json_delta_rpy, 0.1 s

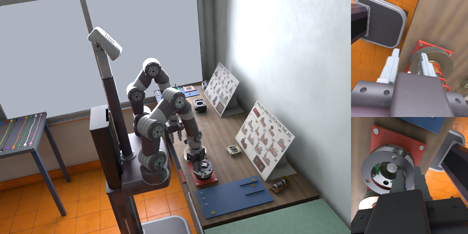R 294 -62 97, 0 0 -100, -87 -50 0, 20. L 233 189 130, 1 0 -100, 99 17 1, 39. Base. Camera 43 -1240 1188, 12 84 -53, 97 -21 -11

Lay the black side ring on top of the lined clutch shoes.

{"right": {"position": {"x": -0.1, "y": 0.2, "z": -1.5}, "rotation": {"roll": 0.0, "pitch": 0.1, "yaw": 0.5}, "grip": 0.01}}
